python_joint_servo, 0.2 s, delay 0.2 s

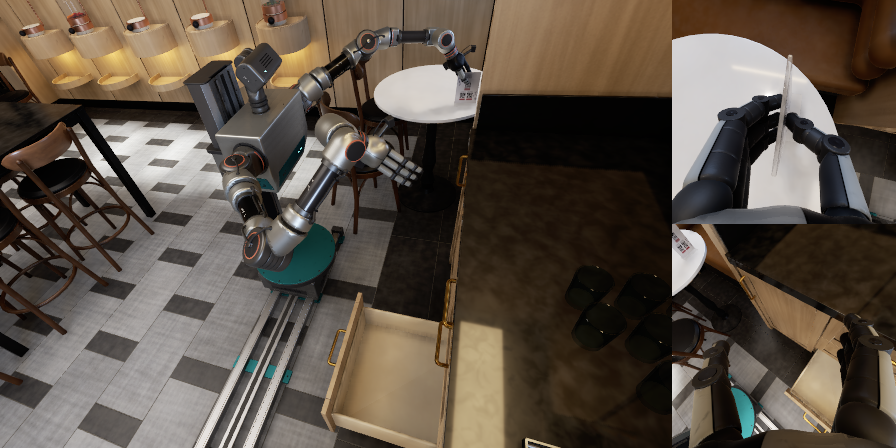R joints 85 52 -44 99 -89 83 -82, 588 -218 1035, 55 52 -65, 64 -76 -7, 126, tips 0 -75 145, 23 74 147, 0 74 147, -23 74 147. L joints -56 134 11 39 -27 48 -115, 742 683 869, 52 17 -84, 15 -98 -11, 0, tips 0 9 145, 23 -7 146, 0 -7 146, -23 -7 146. Torso joints 446. Base. Camera 728 -995 1598, -30 64 -71, 95 30 -12
right.servo_j([1.487, 0.910, -0.765, 1.726, -1.547, 1.450, -1.432])
right.gripper.move(0.126)
right.move_thumb(0.000, -0.075, 0.145)
right.move_index(0.023, 0.074, 0.147)
right.move_middle(0.000, 0.074, 0.147)
right.move_ring(-0.023, 0.074, 0.147)
left.servo_j([-0.984, 2.342, 0.200, 0.676, -0.470, 0.843, -2.008])
left.gripper.move(0.000)
left.move_thumb(0.000, 0.009, 0.145)
left.move_index(0.023, -0.007, 0.146)
left.move_middle(0.000, -0.007, 0.146)
left.move_ring(-0.023, -0.007, 0.146)
torso.move(0.446)
base.move(0.000, 0.000, 0.000)

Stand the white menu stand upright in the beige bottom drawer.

left.servo_j([-0.693, 2.329, 0.092, 0.898, -0.613, 0.870, -1.882])
left.move_thumb(0.000, -0.006, 0.137)
left.move_index(0.023, 0.002, 0.143)
left.move_middle(0.000, 0.002, 0.143)
left.move_ring(-0.023, 0.001, 0.143)
